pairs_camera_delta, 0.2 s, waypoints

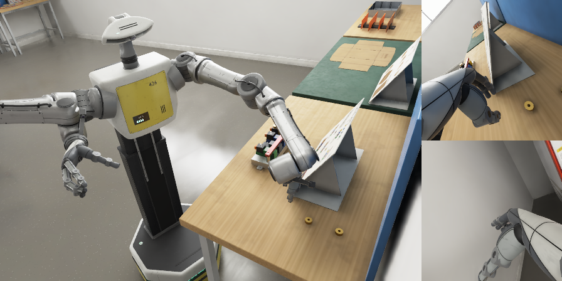R -294 88 819, 87 43 -24, -43 42 -80, 104, tips 9 -10 133, 25 112 135, 7 113 135, -11 113 131. L 294 190 1107, 10 81 58, -40 57 -72, 40, tips 14 -23 134, 26 -79 135, 7 -79 135, -11 -43 71. Base. Camera 935, -11 -81 -57

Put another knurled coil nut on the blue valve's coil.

R: position x=+1 y=-1 z=+0 rotation rx=-0.1 ry=+0.0 rz=+0.0 | L: position x=+37 y=+31 z=-20 rotation rx=+2.1 ry=+21.2 rz=+14.6 grip=+1 thumb thumb_x=+0 thumb_y=+0 thumb_z=+0 middle middle_x=+0 middle_y=+1 middle_z=+0 ring ring_x=+0 ring_y=+0 ring_z=+0 | base forward=+0 left=+0 turn_left=+0.0
